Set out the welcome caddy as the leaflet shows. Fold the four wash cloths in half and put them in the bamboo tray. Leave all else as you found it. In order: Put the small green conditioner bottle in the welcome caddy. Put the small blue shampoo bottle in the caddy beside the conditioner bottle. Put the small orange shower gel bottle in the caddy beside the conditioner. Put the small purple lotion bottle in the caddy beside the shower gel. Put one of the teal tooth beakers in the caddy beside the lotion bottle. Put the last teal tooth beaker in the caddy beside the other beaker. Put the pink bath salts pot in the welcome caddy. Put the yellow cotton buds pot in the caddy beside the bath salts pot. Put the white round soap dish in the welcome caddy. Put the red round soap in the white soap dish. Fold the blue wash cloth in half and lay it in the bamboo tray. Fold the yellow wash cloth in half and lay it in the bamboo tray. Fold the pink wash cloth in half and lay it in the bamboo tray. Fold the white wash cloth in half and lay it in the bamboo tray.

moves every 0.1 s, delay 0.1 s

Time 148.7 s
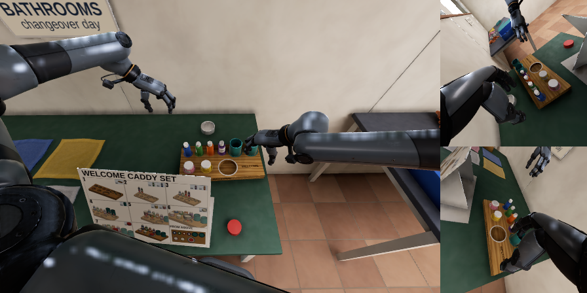C552 R536631342500600500420500560072t517502624i528591625m506592625r487540566e612539270 L442611387500600499400500497061t517492624i527414625m506414624r487460567e400540310 E516552

B500500451
R498499500 B500500466
L498500499 B500500483
R498500501 L497500499
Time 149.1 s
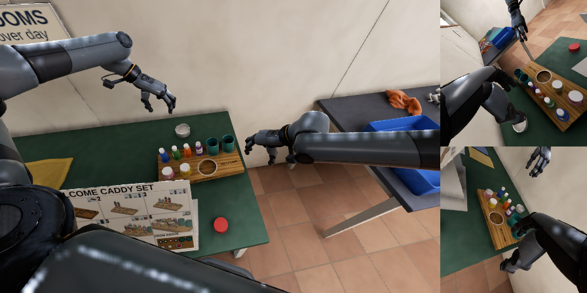C552 R536631342500600500420500560072t517502624i528591625m506592625r487540566e610539273 L442611387500600499400500497061t517492624i527414625m506414624r487460567e398540308 E516552

hold
R498500500
hold
hold
